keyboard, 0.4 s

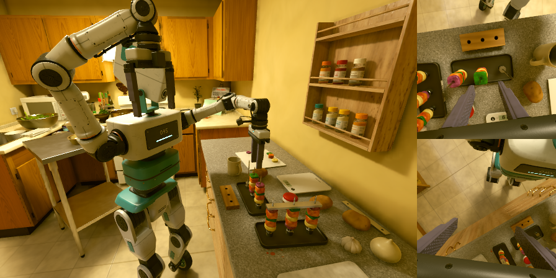R -166 103 586, 0 100 0, 54 0 84, 128. L 210 394 774, 0 100 0, -14 0 99, 52. Base. Camera 1487, -1 33 94, 100 2 0

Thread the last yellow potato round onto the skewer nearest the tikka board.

L> d47 r10 w77 q7
